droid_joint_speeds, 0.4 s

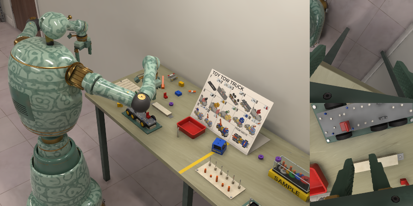R joints 55 72 -40 116 125 -126 92, 425 -385 152, 1 -1 -100, 19 98 0, 25. L joints 98 52 -90 109 123 -108 13, 479 243 151, 0 0 -100, 98 19 0, 110. Torso joints 277. Base. Camera -928 -1592 1410, 61 54 -58, 66 -75 0

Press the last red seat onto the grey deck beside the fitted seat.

[0.34, -0.72, -0.22, -0.79, -0.25, -0.24, -0.04, 0.67, 0.00, 0.00, 0.00, 0.00, 0.00, 0.00, 0.00, 0.00, 0.000, 0.000, 0.000, 0.000]
